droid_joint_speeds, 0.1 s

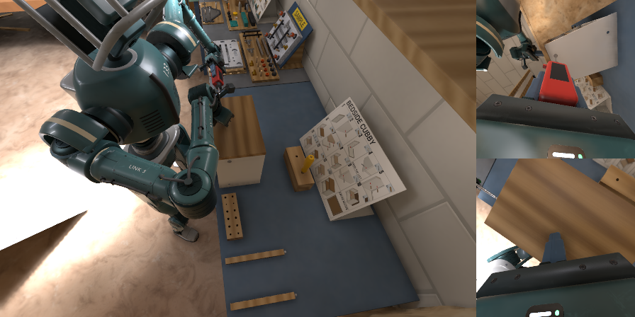R joints 94 5 -91 122 74 -69 46, 262 127 1091, 12 42 -90, 97 -25 1, 0. L joints 77 125 -139 97 0 92 -96, 101 409 1036, 50 -86 1, 51 29 -81, 42. Torso joints 495. Base. Camera 505 -369 1712, -19 50 -85, 93 37 1

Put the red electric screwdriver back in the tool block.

[0.00, 0.00, 0.00, 0.00, 0.00, 0.00, 0.00, 1.00, 0.01, 0.00, -0.02, -0.08, 0.00, 0.07, -0.01, 0.81, 0.000, 0.000, 0.000, 0.00]
